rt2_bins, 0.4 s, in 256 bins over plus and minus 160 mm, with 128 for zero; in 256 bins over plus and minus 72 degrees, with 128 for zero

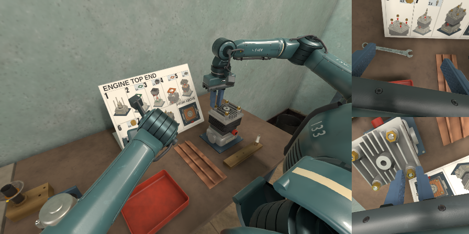R 460 -44 185, 0 0 -100, 19 98 0, 19. L 432 267 183, 69 -13 -71, -18 -98 1, 110. Base. Camera 70 389 525, 69 -43 -58, -54 -84 -2

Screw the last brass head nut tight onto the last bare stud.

0 128 128 128 128 128 177 231 128 128 128 128 128 128 0 128 128 128
